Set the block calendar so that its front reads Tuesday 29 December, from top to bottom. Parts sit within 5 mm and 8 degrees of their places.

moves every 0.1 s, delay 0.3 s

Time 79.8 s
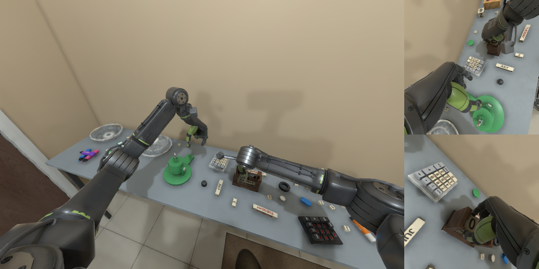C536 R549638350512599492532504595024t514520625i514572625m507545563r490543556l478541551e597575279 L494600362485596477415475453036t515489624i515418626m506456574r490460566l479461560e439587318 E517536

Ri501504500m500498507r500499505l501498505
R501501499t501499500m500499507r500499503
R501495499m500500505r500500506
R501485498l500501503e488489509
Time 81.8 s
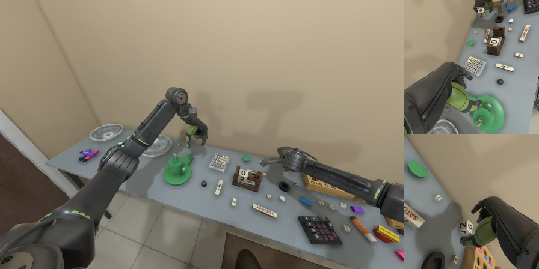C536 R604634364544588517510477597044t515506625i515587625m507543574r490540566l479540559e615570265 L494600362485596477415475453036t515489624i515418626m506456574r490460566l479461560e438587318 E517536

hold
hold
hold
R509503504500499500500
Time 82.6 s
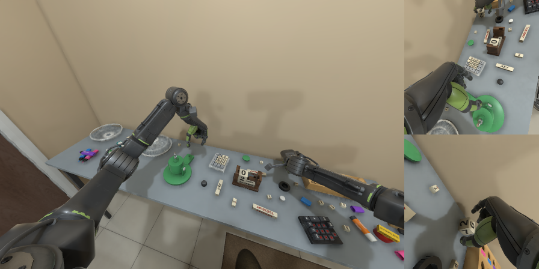C536 R612641367545588518509476597044t515506625i515587625m507543574r490540566l479540559e614574266 L494600362485596477415475453036t515489624i515418626m506456574r490460566l479461560e438587318 E517536

R508513502t500503500i500495500
R507511501t500503500i500495500
R505508501t500503500i500495500
Rt500503500i500495500
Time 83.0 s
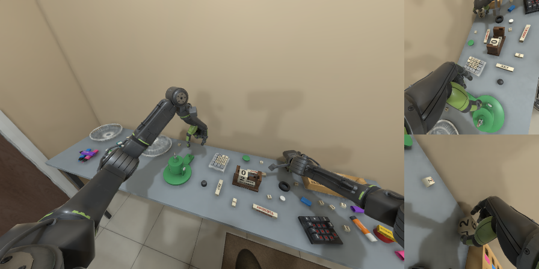C536 R617646370544588519508476597037t515511625i515581625m507543574r490540566l479540559e612577267 L494600362485596477415475453036t515489624i515418626m506456574r490460566l479461560e438587318 E517536

R501502499t500504500i500495500
Rt500504500i500495500
Rt500504500i500495500
Rt500505500i500495500
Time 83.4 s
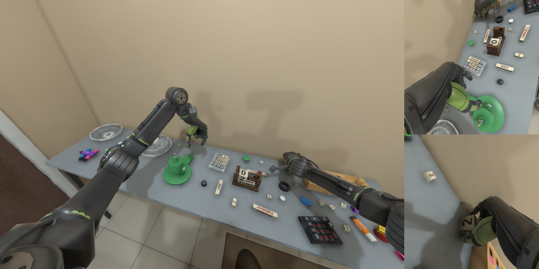C536 R618648371544588519508475597030t515514625i515575625m507543574r490540566l479540559e610580268 L494600362485596477415475453036t515489624i515418626m506456574r490460566l479461560e438587318 E517536

Rt500501500i500499500
Rt500505499i500496499
Rt501509498i501491498m500500497r500500497l500500498
R501499499t501512498i501488497 L503499498500499500500
R501490499m500500497r500500497l501500497 L511492498501497499500
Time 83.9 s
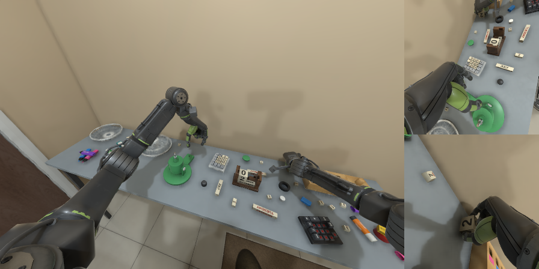C536 R619648371544588519508475597025t515517625i515572626m507543574r490540566l479540559e610580268 L494600362485596477415475453036t515489624i515418626m506456574r490460566l479461560e438587318 E517536

R500478499t500512498i501488497m500500497r500500497 L522483497503495498500
R497467498500499499500m500500497r500500497l501501498e503477503 L533475496504492496500
R492460496501497495500m500500497r500500497l500500498e505474501 L540470495504489495500
R476462492504492486500i502489498m500500497r500500497l500500498e504478500 L545466495505488495500
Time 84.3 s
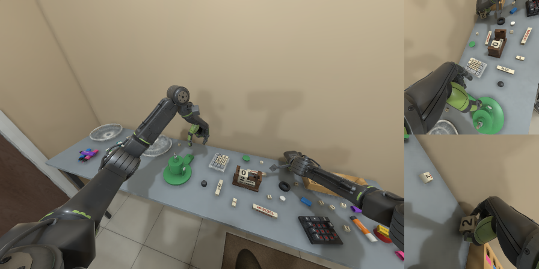C536 R619645371544588519508475597023t515518624i515570625m507543571r490540563l479540557e611578268 L497597362487596477416477451036t515489624i515418626m506456574r490460566l479461560e440586318 E517536

R461469488506486477500e501488501 L548463495506487495500
R454473487508483472500m500500497r500501497l500501498e496493506 L550461495506487494500
R453478487509483471500 L550465494505487494500
R453480487509483471500 L548475494505488494500e518482502
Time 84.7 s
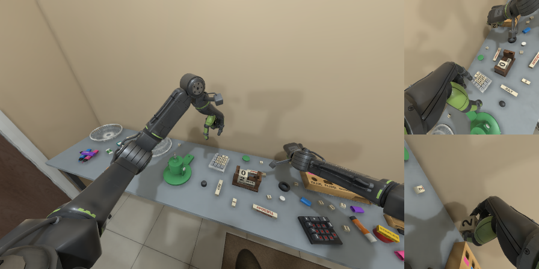C536 R611629369554579527495471596023t515518624i515570625m507544567r490540559l479540554e616570265 L515584360497598483424486436036t515489624i515418626m506456574r490460566l479461560e450582321 E517536

R455481487508483472500m500501498r499501499l500501498 L542488493505490495500e505484502
R455482487508483472500 L527507494503494497500e491495502
R455482488508483471500 L513520494
R455481488508483471500m500501499r500501499 L504517496
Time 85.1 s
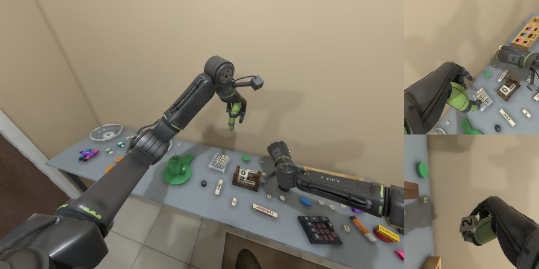C536 R591617365571546552458469585023t515519624i515570625m507544565r490541557l479541552e616567265 L536571359507599491437498422036t515489624i515418626m506456574r490460566l479461560e464571322 E517536

R457481488508483471500e483488517
R458481487508482471500e484492515
R460482488508483473500e488496511
R463484489507485475500e490500509
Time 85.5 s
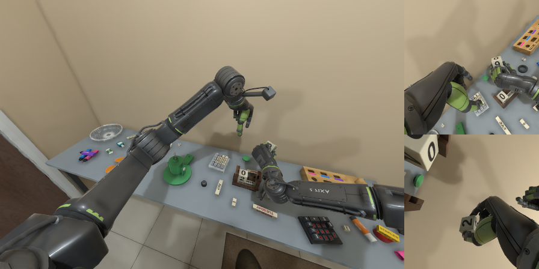C536 R571607360566508575427485566024t515519624i515570625m507545563r490542556l478542551e613565268 L541576357510599493440500420036t515489624i515418626m506456574r490460566l479461560e465571322 E517536

R468484491507486477500e490495509
R474487493505489481500e489491510
R481490494504492486500e491494509
R490495496502495493500
